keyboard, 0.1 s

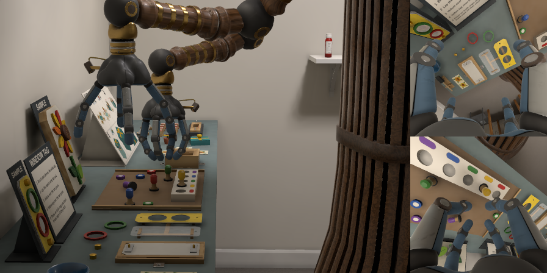R -123 440 1894, 3 98 -20, -31 -18 -93, 50, tips 0 -35 178, 35 0 179, 0 35 179, -34 0 179. L -192 286 1504, 0 100 0, -20 0 98, 195, tips 0 110 179, 110 0 179, 0 -110 179, -110 0 179. Base. Camera 1365, 0 20 98, 100 0 0

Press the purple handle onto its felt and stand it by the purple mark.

R> a15 f1 w3 k2 q4
